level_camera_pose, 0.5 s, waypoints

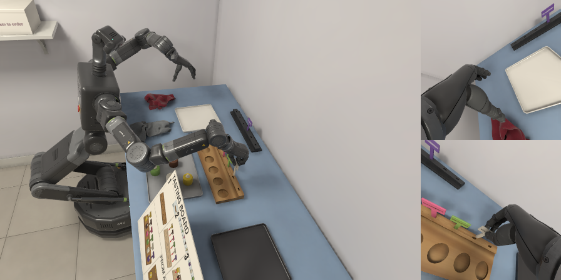R 171 827 812, 4 100 1, 96 -4 28, 0, tips 14 40 124, 24 53 125, 5 53 126, -10 42 56, -22 42 51. L -95 748 1380, 0 100 0, -92 0 -40, 96, tips 15 12 123, 21 -106 124, 4 -106 125, -13 -107 122, -28 -104 102. Base. Camera 1770, 5 66 75, 100 -7 0
R543707453504600501596496528000t500500500i500500500m500500500r500500500l500500500 L476687595500600500408500460096t500500500i500500500m500500500r500500500l500500500 B500500500

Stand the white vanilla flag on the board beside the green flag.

R542710454504600501596496528000t503520491i498491496m500490495
